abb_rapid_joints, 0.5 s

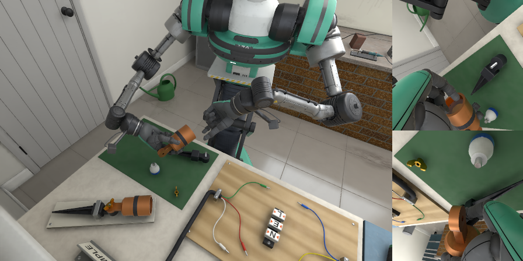R joints 33 38 -29 80 105 -90 104, 461 -119 952, -12 98 12, -18 10 -98, 33, tips 20 24 124, 24 69 125, 7 75 124, -10 44 55, -22 42 51. L joints 48 31 -50 114 78 -79 -122, 419 -35 1000, 57 -56 -60, 82 31 49, 33, tips 15 -13 124, 15 -79 125, 6 -44 74, -10 -40 66, -21 -39 60. Torso joints 314. Base. Camera 857 70 1481, -66 -21 -72, -33 94 3
T_ROB_R: MoveAbsJ [32.5,37.7,-28.5,79.5,105.2,-90.2,104.0], vmax, fine, tool0;
T_ROB_R: g_MoveTo 33.0;
T_ROB_R: Set_thumb [20.0,23.5,123.9];
T_ROB_R: Set_index [23.7,68.5,124.6];
T_ROB_R: Set_middle [6.9,74.5,124.5];
T_ROB_R: Set_ring [-9.9,43.9,55.3];
T_ROB_R: Set_little [-21.9,41.5,51.2];
T_ROB_L: MoveAbsJ [48.0,31.5,-50.2,113.6,77.5,-78.8,-121.8], vmax, fine, tool0;
T_ROB_L: g_MoveTo 33.2;
T_ROB_L: Set_thumb [15.0,-13.3,124.5];
T_ROB_L: Set_index [15.2,-79.4,125.4];
T_ROB_L: Set_middle [6.3,-43.5,74.3];
T_ROB_L: Set_ring [-9.9,-40.3,66.3];
T_ROB_L: Set_little [-21.2,-39.0,59.6];
Set_torso [314.2];
Set_base [0.0,0.0,0.0];

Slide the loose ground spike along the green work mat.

T_ROB_R: MoveAbsJ [34.5,35.7,-27.9,74.5,103.3,-92.8,79.6], vmax, fine, tool0;
T_ROB_R: g_MoveTo 18.2;
T_ROB_R: Set_thumb [16.4,59.3,109.9];
T_ROB_R: Set_index [22.1,57.0,121.1];
T_ROB_R: Set_middle [6.0,53.9,116.5];
T_ROB_R: Set_ring [-10.4,42.6,56.0];
T_ROB_R: Set_little [-21.3,41.1,51.7];
T_ROB_L: MoveAbsJ [43.1,31.0,-49.2,116.9,69.8,-73.0,-99.1], vmax, fine, tool0;
T_ROB_L: g_MoveTo 33.8;
T_ROB_L: Set_thumb [15.0,-12.8,124.4];
T_ROB_L: Set_index [15.2,-79.9,125.4];
T_ROB_L: Set_middle [6.3,-43.9,74.4];
T_ROB_L: Set_ring [-9.9,-40.4,66.7];
T_ROB_L: Set_little [-20.9,-38.9,59.2];
